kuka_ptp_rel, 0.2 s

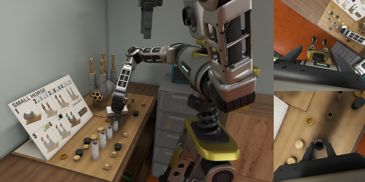R joints 82 40 -121 107 -121 77 152, 392 -248 51, 11 -36 -93, -95 -30 0, 34. L joints 154 22 -100 91 -30 104 -109, 274 56 582, 0 0 -100, 0 -100 0, 110. Torso joints 465. Base. Camera 333 674 648, -6 -92 -40, -100 5 3

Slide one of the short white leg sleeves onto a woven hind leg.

R: PTP_REL {A1 -0.06, A2 -0.06, A3 0.00, A4 -0.12, A5 0.03, A6 0.00, A7 0.00}
R: GRIP(31.4)
